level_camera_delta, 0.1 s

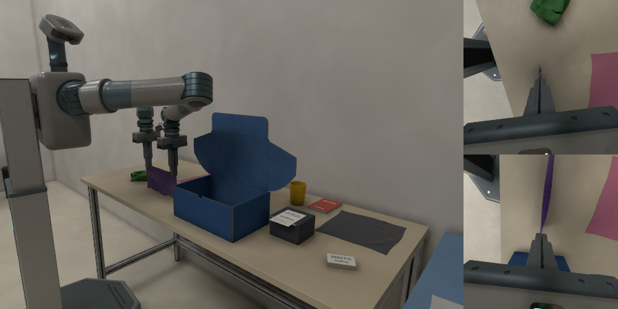R -259 390 1317, 0 100 0, 70 0 71, 2. L -409 392 1464, 0 100 0, 70 0 71, 2. Base. Camera 528, 0 23 97, 100 0 0

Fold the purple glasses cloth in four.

R465493521500506500499 L474493530500506501498 B500500500
